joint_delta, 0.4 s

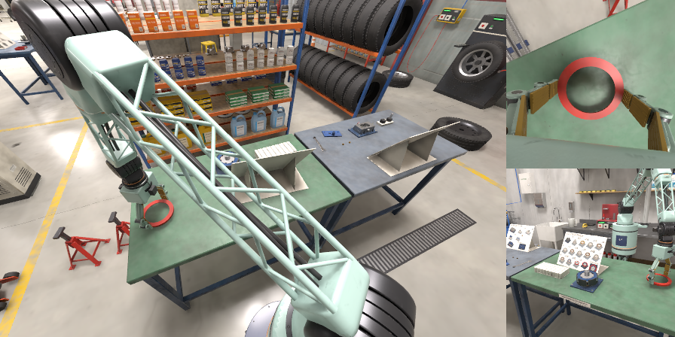R joints -32 56 99 -1 25 -27, 714 427 890, 1 0 -100, 87 -50 1, 154. Torso joints 280. Base. Camera 55 180 1712, 66 -27 -70, -38 -93 0

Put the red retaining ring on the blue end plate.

R561466507516531425490 B500500500
